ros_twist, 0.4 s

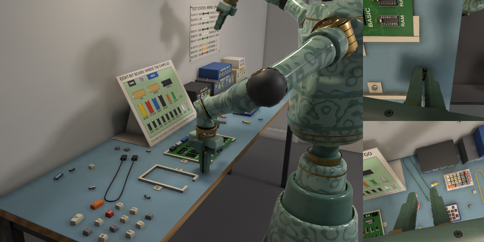R 487 -370 416, 40 -12 -91, -27 -96 1, 22. L 416 297 18, 1 0 -100, -89 46 -1, 6. Base. Camera 233 1349 574, 23 -91 -34, -97 -24 0

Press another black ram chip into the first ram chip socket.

right_twist: {linear: {x: 0.000, y: 0.000, z: 0.000}, angular: {x: 0.00, y: 0.00, z: 0.00}}
right_gripper: {position: 0.021}
left_twist: {linear: {x: 0.001, y: -0.008, z: 0.074}, angular: {x: -0.01, y: -0.01, z: 0.60}}
left_gripper: {position: 0.000}
cmd_vel: {linear: {x: 0.000, y: 0.000}, angular: {z: 0.000}}
